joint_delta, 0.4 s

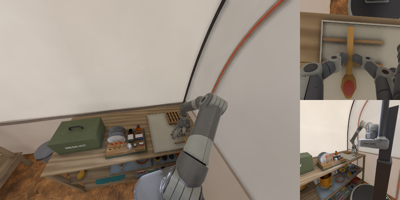R joints 52 63 25 87 -58 73 -114, 448 -324 70, -40 6 -92, 10 99 2, 9, tips 0 -18 175, 30 105 172, 0 14 177, -30 104 172. Torso joints 841. Base. Camera 22 133 960, 74 -21 -64, -27 -96 0

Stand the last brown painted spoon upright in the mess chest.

R483397547675534372655491t500508497i500497502m500484493r500493504 B500500500
